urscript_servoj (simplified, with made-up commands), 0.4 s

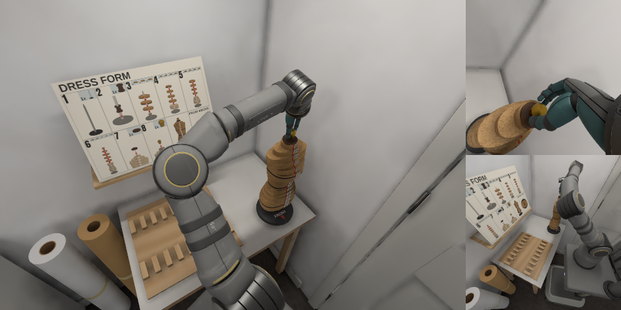R joints -3 49 -104 95 64 64 -29, 265 -426 422, 0 1 -100, 27 -96 -1, 32, tips 13 17 105, 20 61 106, 6 62 106. Torso joints 552. Base. Camera -1 99 830, 52 -52 -67, -71 -71 0
servoj([-0.0473, 0.8543, -1.8084, 1.6568, 1.1248, 1.1221, -0.5005])
rq_move(155)
set_thumb([0.013, 0.017, 0.105])
set_index([0.020, 0.061, 0.106])
set_middle([0.006, 0.062, 0.106])
set_torso([0.552])
set_base([0.000, 0.000, 0.0000])

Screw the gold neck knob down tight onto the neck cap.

servoj([0.3370, 0.5824, -1.3937, 1.4757, 1.2008, 1.3793, -1.3371])
rq_move(171)
set_index([0.020, 0.056, 0.106])
set_middle([0.005, 0.056, 0.105])
set_torso([0.551])
set_base([0.000, 0.000, -0.0001])
